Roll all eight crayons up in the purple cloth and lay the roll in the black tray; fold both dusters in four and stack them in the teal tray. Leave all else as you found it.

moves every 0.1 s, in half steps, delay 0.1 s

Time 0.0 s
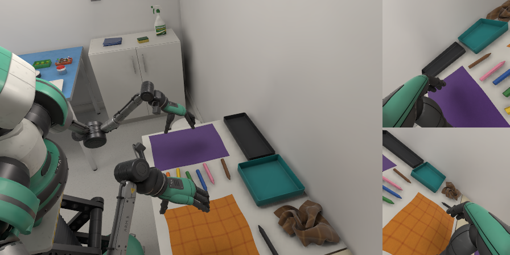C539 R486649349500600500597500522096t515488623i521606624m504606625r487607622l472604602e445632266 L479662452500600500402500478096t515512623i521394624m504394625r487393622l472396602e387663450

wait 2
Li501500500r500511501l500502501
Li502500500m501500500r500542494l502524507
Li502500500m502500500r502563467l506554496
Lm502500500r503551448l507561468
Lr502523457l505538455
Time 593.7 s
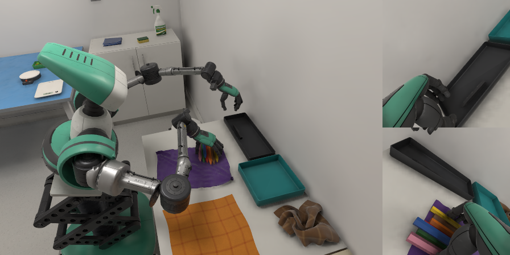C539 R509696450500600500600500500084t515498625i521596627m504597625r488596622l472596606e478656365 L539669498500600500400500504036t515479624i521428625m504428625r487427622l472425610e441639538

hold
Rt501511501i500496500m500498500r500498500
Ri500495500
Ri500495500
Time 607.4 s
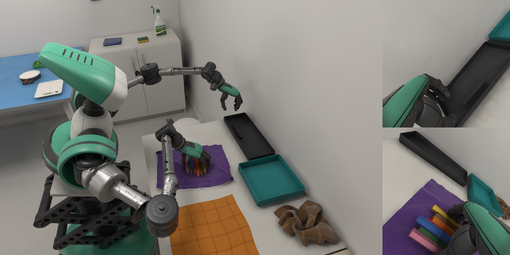C539 R493696434500600500600500509079t516502625i521596626m504596625r487596621l473592608e470656346 L539669498500600500400500504036t515479624i521428625m504428625r487427622l472425610e441639538

Rt499486497i500508498m500509500r500509500
Ri500507498l500504498
Rt500495499i500504499m500501500r500504500
Rt500499500
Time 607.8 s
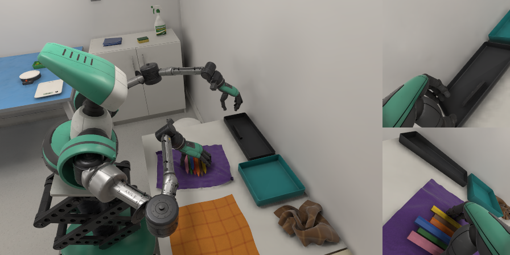C539 R493695434500600500600500509096t515489623i521604625m504606626r487606622l472603603e470656346 L539669498500600500400500504036t515479624i521428625m504428625r487427622l472425610e441639538

hold
hold
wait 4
Rm500501500r500501500l500501499
R500486500
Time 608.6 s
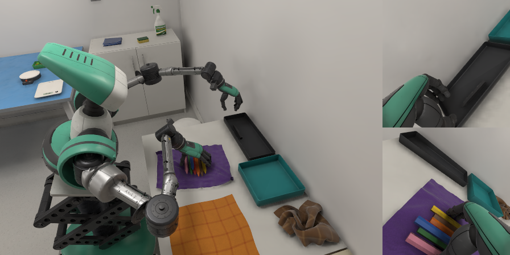C539 R493695434500600500600500509096t515488623i521604625m504605626r488606622l472604603e470656346 L539669498500600500400500504036t515479624i521428625m504428625r487427622l472425610e441639538

R500474500
R498468500
R496468499t500502501i500497501m500497500r500497500l500497502
R489476502t500508502i500492501m500492500r500491500l500492504
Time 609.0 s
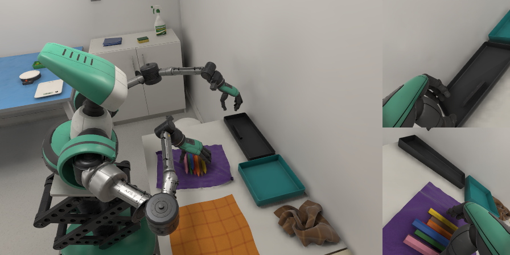C539 R493690434500600500600500509096t515488623i521604625m504606626r488607622l472601604e470654346 L539669498500600500400500504036t515479624i521428625m504428625r487427622l472425610e441639538

R481486504t500512501i500489500m500489499r500489500l500489505
R476490507t500513501m500489500r500489500l500490504e508490510
R476490507i501496498m500488500r500489500l500489502
R476490505i501494499m500488500r500489500l500488500
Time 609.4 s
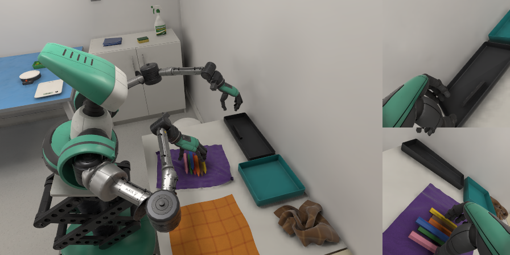C539 R489687435501600500600499509076t515502627i521592626m504593625r488594622l472589609e472652348 L539669498500600500400500504036t515479624i521428625m504428625r487427622l472425610e441639538

R476490505t500503498i500488500m500488500r500489500l500490499
R485494503t500507499i500487500m500488500r500488500l500491499
Rt500509499i500488500m500488500r500488500
Rt500511500i500488500m500490500r500489500l500495500
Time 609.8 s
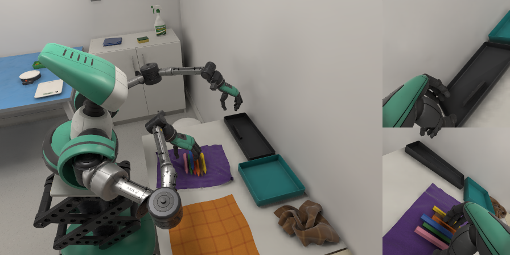C539 R485686436500600500600500509055t515508624i521579625m504578625r488579622l473575609e473652350 L539669498500600500400500504036t515479624i521428625m504428625r487427622l472425610e441639538

Rt500511500i500495500m500495500r500494500
Rt500511500i500496500m500497500r500496500
Rt500503500i500497500m500498500
Rt501509498i500492499m500496499
